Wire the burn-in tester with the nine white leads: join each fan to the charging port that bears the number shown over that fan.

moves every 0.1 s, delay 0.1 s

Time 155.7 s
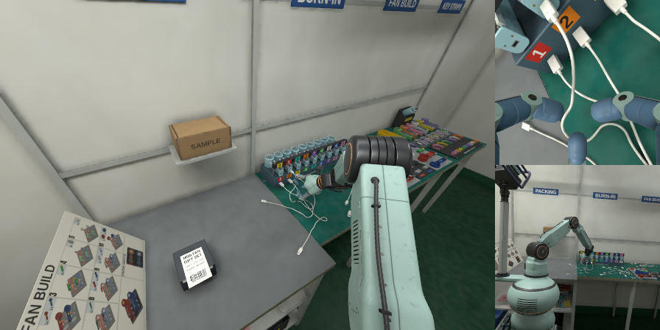C536 R561663426457573553558567455028t500478632i519511633m481511632e564557334

R448493493489468493500
R456495494490476492500
R466500497493484492500
R477505499496491495500
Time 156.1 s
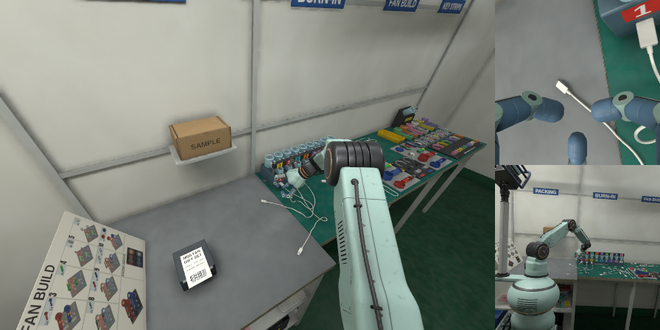C536 R539661422447583518580556477028t500478632i519511633m481511632e556562339

R485509501498496498500
R493507501
hold
R500500500
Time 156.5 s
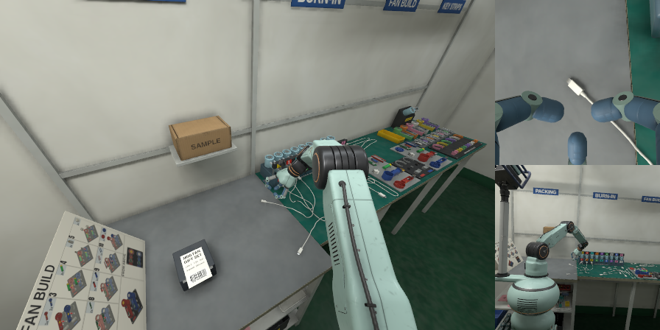C536 R531664422450586510584551482028t500478632i519511633m481511632e551566341

hold
R500501500t500504500i496498500m504498500
R498504500500501500500t500506497i493496496m507496496
R495509499500502500500t500503500i497498500m503498500
R492515499500503500500t500506497i491495495m508495495
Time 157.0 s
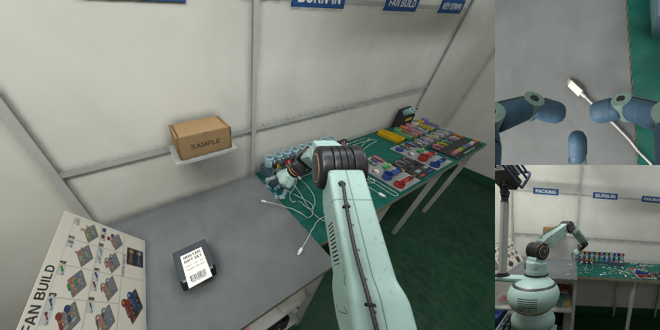C536 R531665422450586511584551482022t500481632i517510632m484509632e551566341

R490520498500504500500t500498502i501501502m498501502
R488523498500504500500t500505498i493496496m507496497
R487524498500504500500t500497502i504502503m496502503
R490523499500503500500m497502502
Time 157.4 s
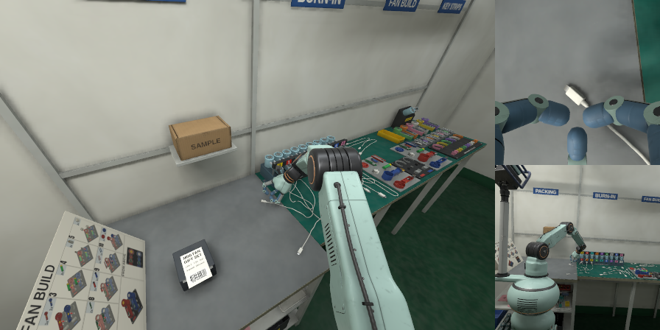C536 R527673421450586513583551477014t500483631i512507631m487507630e549569342

R493520500500502500500t500497502
R496514501
R498509501
R499505500
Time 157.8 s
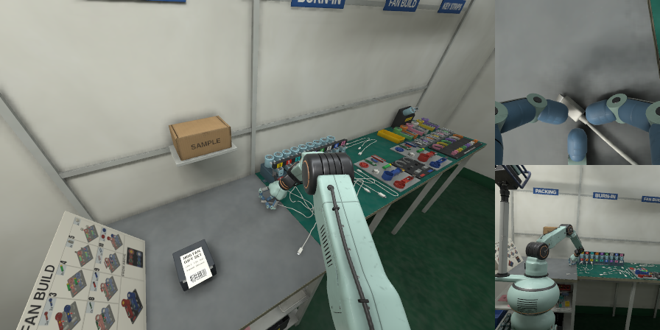C536 R524682421451586515582551474019t500482633i514508632m485509632e547573344

Rm500501501
Ri502502502
hold
Ri502503502m500502502
R498502500m500503502
R498501500t500505500i497500502m504500502
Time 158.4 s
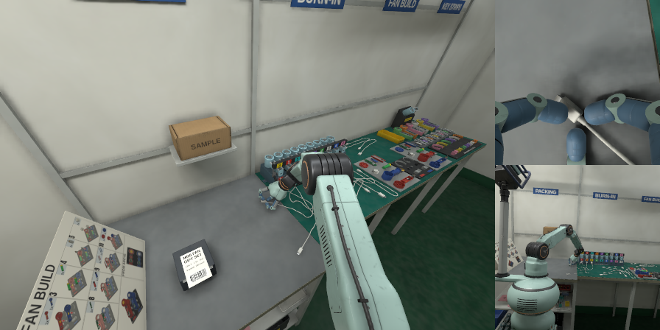C536 R524682421451586515582551475018t500482633i515507632m485508632e547573344

R499501501i496499501m504498501
Rt500505500i496498500
Rt500505500i495498500m505497500
Rt500505500i496498500m505498500
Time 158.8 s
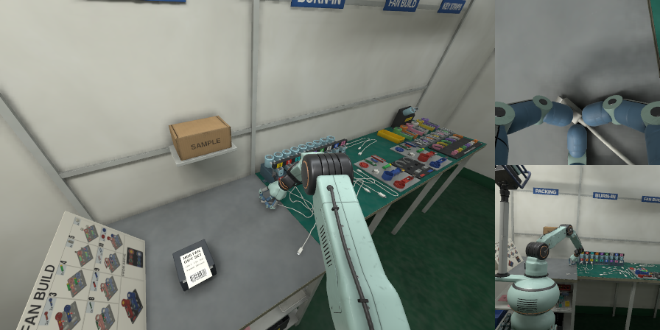C536 R523682421451586515582551475010t500487633i512507633m488506633e547573344

Rt500505500i496498500m505498500
Rt500505500i495498500m505497500
Rt500501498i496498497m504498497
Rt500502497i494497495m506497495
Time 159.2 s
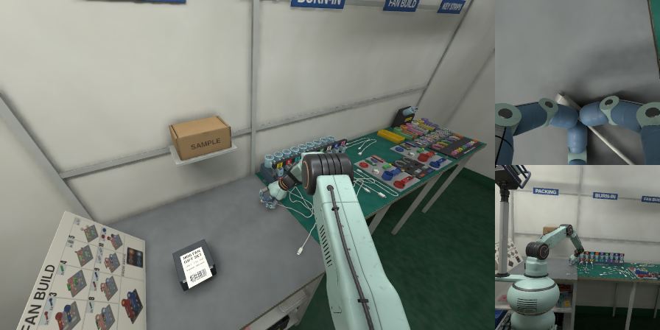C536 R524681421451586515582551475004t500492633i510505634m491505635e547573344

R499501500m506497494
hold
R500499500t500502499
R501498500t500503499i494498496m506497496
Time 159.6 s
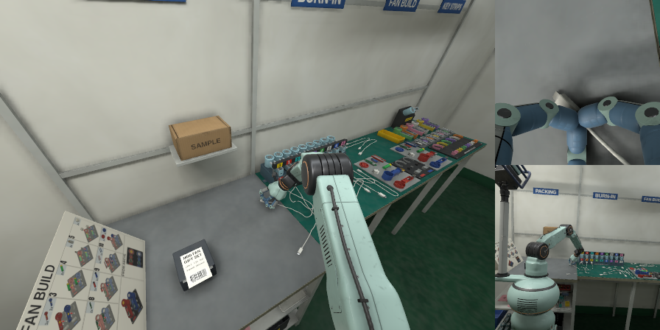C536 R523682421451586515582551475001t500492631i509504632m492504632e547573344

R504496499i493497496
R507493497t500503499i492497495m507496495
R509488497t500504498i492496494m508496494
R510484497i491496493m509495493
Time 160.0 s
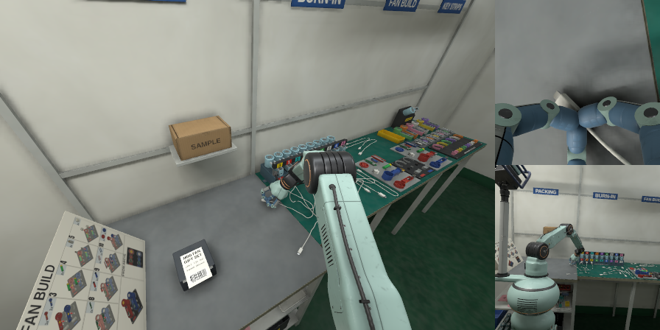C536 R525679420451586515582551475001t500493631i509504632m492504633e548572343

R509484497t500505497
R506487498
R503493499
hold
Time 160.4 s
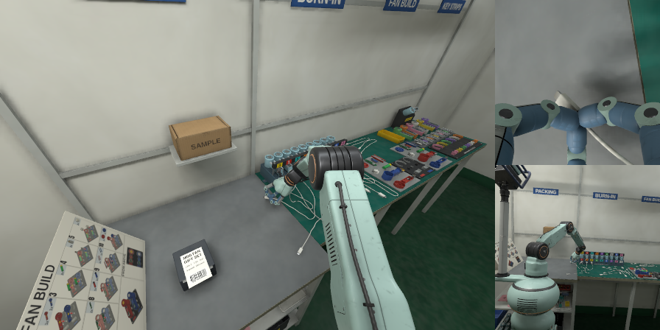C536 R529673419451586515582551475001t500493631i509504632m492504633e549567341

hold
hold
R500492500
R501483502501502500500
R504477505502506501500
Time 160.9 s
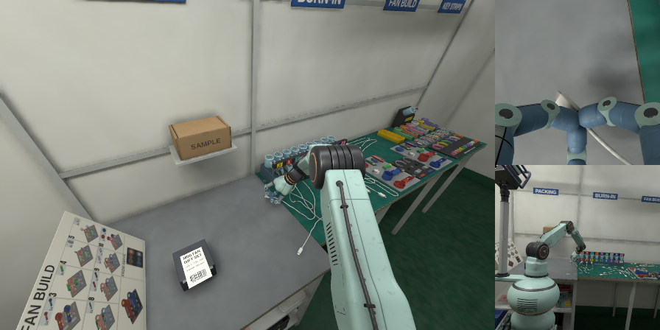C536 R529671419451586515582551474001t500493631i509504632m492504633e549566341

R508474509503511502500
R514479513504517502500
R521485517505522502500
R529489517506527502500
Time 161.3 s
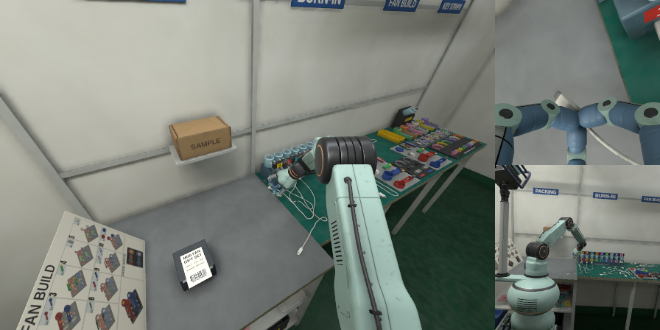C536 R534661425453583529574555461001t500493631i509504632m492504633e550558337

R534491516506529502500
R534493512504527501500
R530496511503523501500
R519500515502517500500
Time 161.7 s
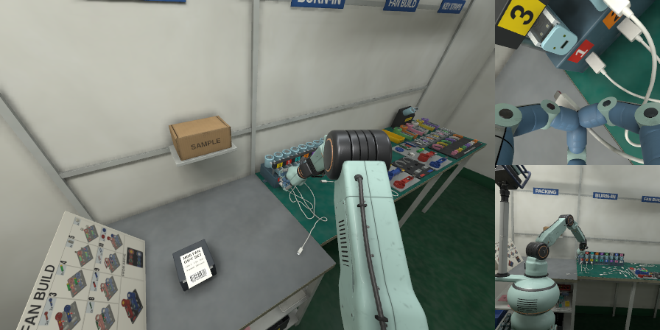C536 R548657431468580551552560439001t500493631i509504632m492504633e553552333

R508503519501512500500
R499505518501507500500
R495504514
R497502508
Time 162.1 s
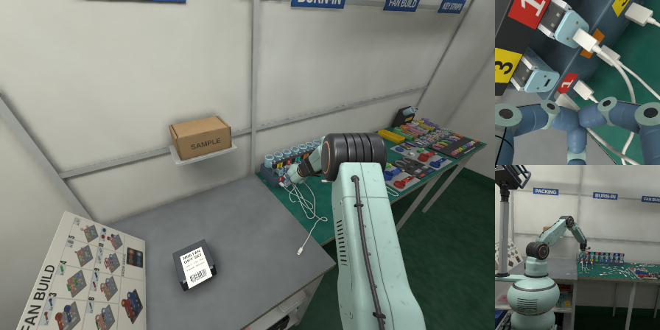C536 R552659439476579557542561433001t500493631i509504632m492504633e552555335

R499500503
hold
hold
R498500502
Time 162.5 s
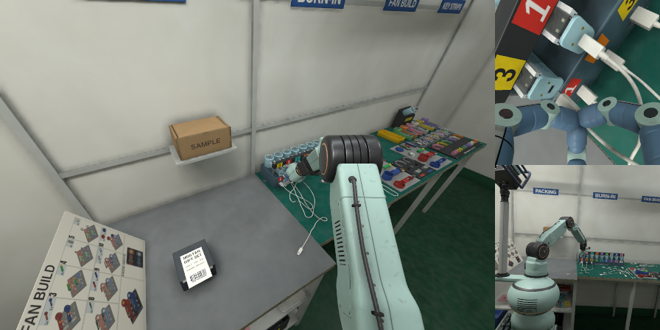C536 R551659440476578557542562433001t500493631i509504632m492504633e552557336

R497499505500501501500
hold
hold
hold
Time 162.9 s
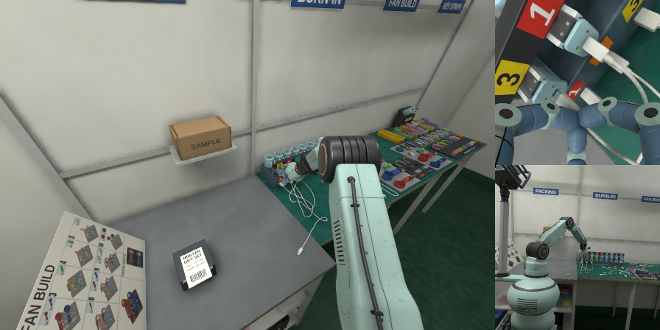C536 R550659441476578558541562433001t500493631i509504632m492504633e552557336

R499501501500499501500
R498502502
R498503502
R498503501
R498501501
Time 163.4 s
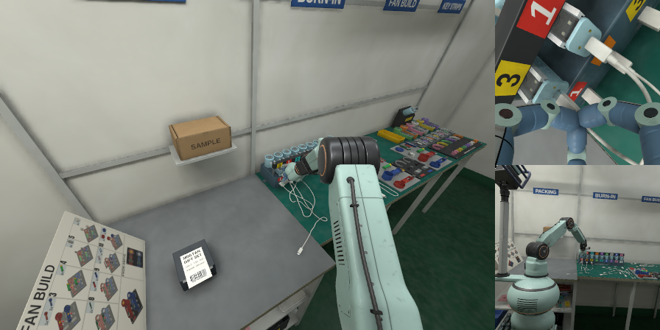C536 R549659442475578557541562433001t500493631i509504632m492504633e552558337

R498500502
R498500503
R498500504
R498499505
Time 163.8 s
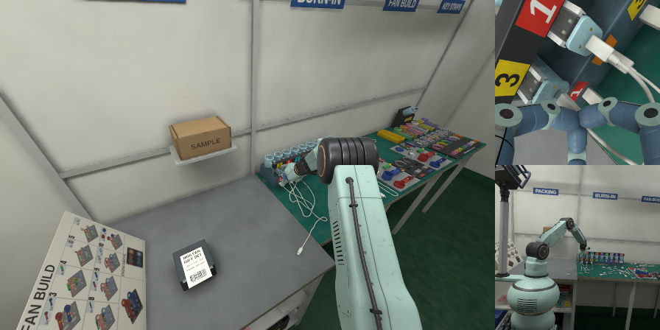C536 R549660442475578557541562433000t500494630i508505632m492504633e552559337

R498499505
hold
R497500504
hold
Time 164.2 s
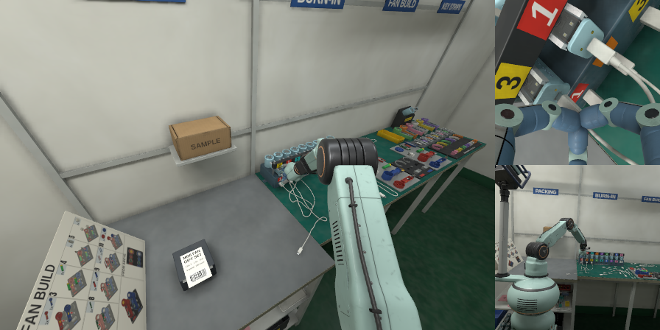C536 R549659443475578557541562433001t500495630i508506632m492505632e551559338

hold
R497500505t500504497i489493492m511493492
R496500507t500506496i486491489m514491489
R495500509t500507495m515491488
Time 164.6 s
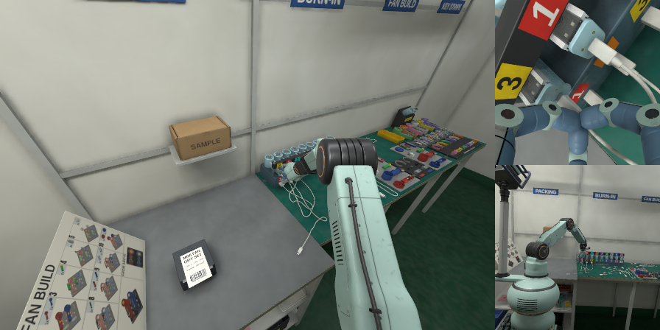C536 R549659443475578557541562433001t500495630i508506632m492506632e551559338

R495500510
R494500510
R494501509
R494501510
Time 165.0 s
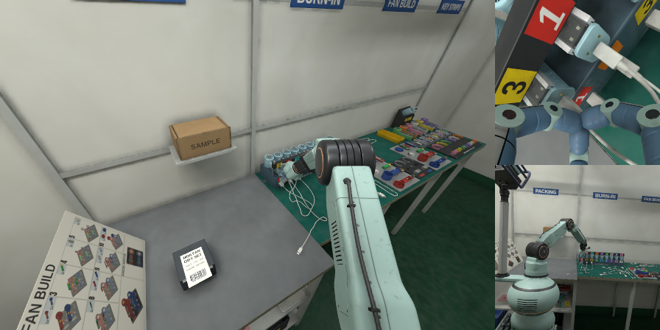C536 R548659445475578557541562433001t500496630i508507632m492507632e551560339

R495502509
R496502507
R497502504i486489489
R498502502
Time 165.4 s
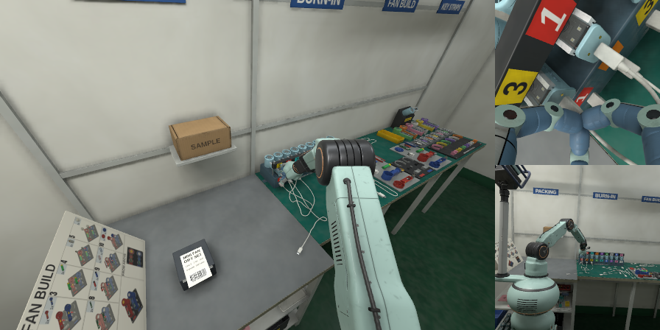C536 R548659445475578557541562433001t500497630i508507632m492507632e551561339

R499502500
R500502499
R500501499
R500501499m515491488
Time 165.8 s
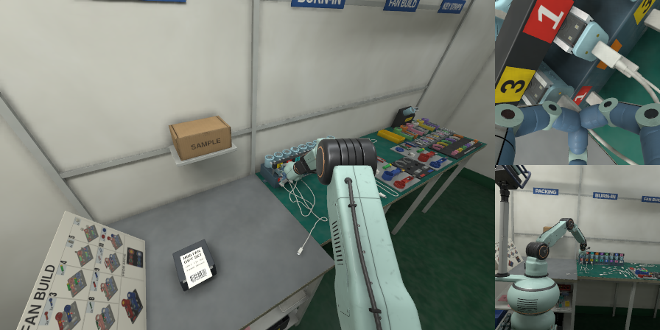C536 R549659444475578557541562433000t500495630i508505633m492505632e551560338

hold
hold
R499500500501500501500
R499500499502500501500t500504497i490494491m510494491
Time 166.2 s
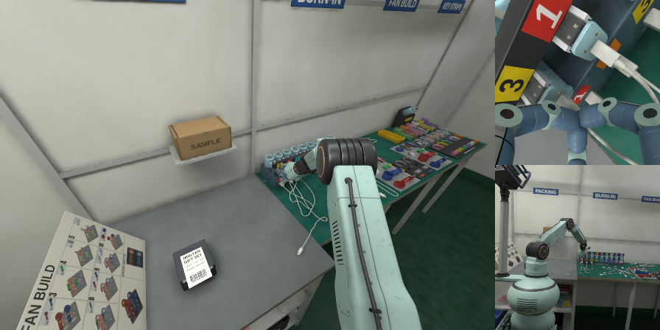C536 R549659444475578558541563433000t500494631i508505633m492504633e551559338

R499500499503500502500t500496500i499499497m501500497
R500500499505499503500t500490502i505503500m494504500
R500500498507499504500t500489502i506504500m493505500
R501499498508500504500t500493502i506505501
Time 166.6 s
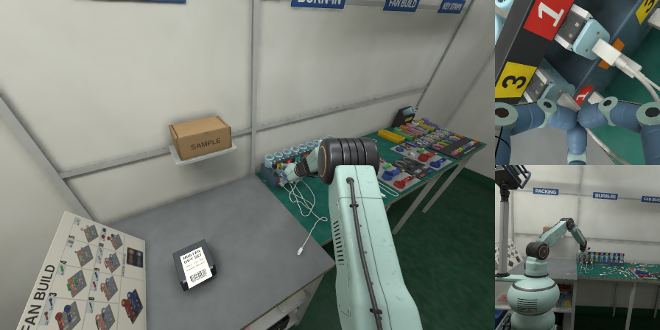C536 R548659443471573562539568438007t500488631i510505632m490505632e552559337

R503499497508500504500t500492501i508505501m492505501
R504498495507499504500t500494500i506504500
R505497494505499503500
R505495492503500501500m498501500
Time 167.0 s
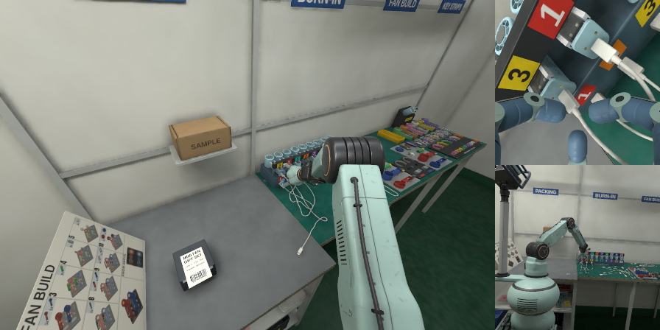C536 R549659441467565569535576445026t500479633i518510633m482511633e554558337

R505495491
R504494491
R502496495
hold
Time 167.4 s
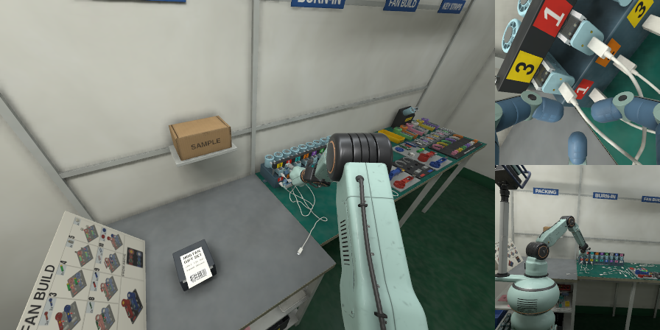C536 R551656438467563570535577447028t500478632i519511632m481511633e555555335

hold
R499494495500498499500
R497489488499494496500
R491490480499488490500
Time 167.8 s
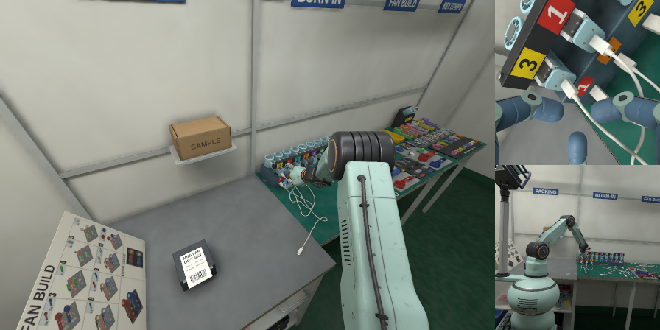C536 R551654436466564569537577447028t500478632i519511632m481511633e555553333

R484497474499481485500
R478503471499475481500
R476508470498471479500
R477511469499469477500
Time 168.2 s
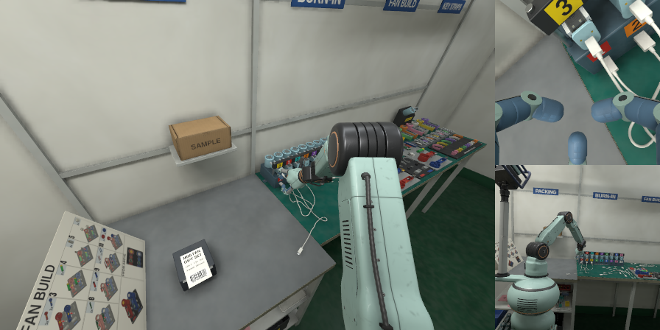C536 R543654425463573557568563463028t500478632i519511632m481511633e552547329

R480513469500468477500
R482512471500467478500
R485512472500467479500
R487511474501467480500
